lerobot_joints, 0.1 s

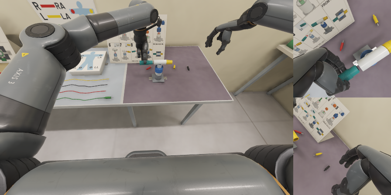R joints 97 99 -89 109 99 -53 16, 600 -365 216, 0 -1 -100, 97 25 0, 58, tips 17 10 123, 27 83 125, 6 84 125, -13 40 67. L joints 97 27 -80 60 103 -91 54, 617 -12 133, -64 -3 -77, -77 -1 64, 20, tips 17 -26 123, 25 -63 125, 6 -63 125, -14 -42 57. Torso joints 520. Base. Camera 122 -3 483, 57 -2 -82, -4 -100 0
{"right_j1.pos": 96.9, "right_j2.pos": 99.4, "right_j3.pos": -89.4, "right_j4.pos": 108.5, "right_j5.pos": 98.7, "right_j6.pos": -53.1, "right_j7.pos": 16.1, "right_grip.pos": 60, "right_thumb_x.pos": 16.6, "right_thumb_y.pos": 9.6, "right_thumb_z.pos": 123.4, "right_index_x.pos": 26.9, "right_index_y.pos": 83.3, "right_index_z.pos": 124.9, "right_middle_x.pos": 5.6, "right_middle_y.pos": 83.9, "right_middle_z.pos": 124.7, "right_ring_x.pos": -13.1, "right_ring_y.pos": 40.0, "right_ring_z.pos": 66.6, "left_j1.pos": 96.7, "left_j2.pos": 26.7, "left_j3.pos": -79.6, "left_j4.pos": 59.8, "left_j5.pos": 103.4, "left_j6.pos": -90.5, "left_j7.pos": 53.8, "left_grip.pos": 21, "left_thumb_x.pos": 17.1, "left_thumb_y.pos": -26.1, "left_thumb_z.pos": 123.4, "left_index_x.pos": 24.9, "left_index_y.pos": -62.5, "left_index_z.pos": 124.9, "left_middle_x.pos": 5.6, "left_middle_y.pos": -63.1, "left_middle_z.pos": 124.5, "left_ring_x.pos": -13.5, "left_ring_y.pos": -42.3, "left_ring_z.pos": 56.6, "t1.pos": 520.1, "forward.pos": 0.0, "left.pos": 0.0, "turn_left.pos": 0.0}

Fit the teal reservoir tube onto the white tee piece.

{"right_j1.pos": 96.9, "right_j2.pos": 99.4, "right_j3.pos": -89.4, "right_j4.pos": 108.5, "right_j5.pos": 98.7, "right_j6.pos": -53.1, "right_j7.pos": 16.1, "right_grip.pos": 60, "right_thumb_x.pos": 16.0, "right_thumb_y.pos": 8.8, "right_thumb_z.pos": 123.4, "right_index_x.pos": 27.1, "right_index_y.pos": 83.1, "right_index_z.pos": 124.9, "right_middle_x.pos": 5.6, "right_middle_y.pos": 84.4, "right_middle_z.pos": 124.6, "right_ring_x.pos": -13.2, "right_ring_y.pos": 39.9, "right_ring_z.pos": 66.7, "left_j1.pos": 96.8, "left_j2.pos": 25.6, "left_j3.pos": -79.2, "left_j4.pos": 58.4, "left_j5.pos": 103.5, "left_j6.pos": -90.6, "left_j7.pos": 53.5, "left_grip.pos": 6, "left_thumb_x.pos": 17.9, "left_thumb_y.pos": -33.4, "left_thumb_z.pos": 121.8, "left_index_x.pos": 24.9, "left_index_y.pos": -57.5, "left_index_z.pos": 123.6, "left_middle_x.pos": 5.6, "left_middle_y.pos": -60.0, "left_middle_z.pos": 123.5, "left_ring_x.pos": -13.3, "left_ring_y.pos": -41.5, "left_ring_z.pos": 57.2, "t1.pos": 520.2, "forward.pos": 0.0, "left.pos": 0.0, "turn_left.pos": 0.0}
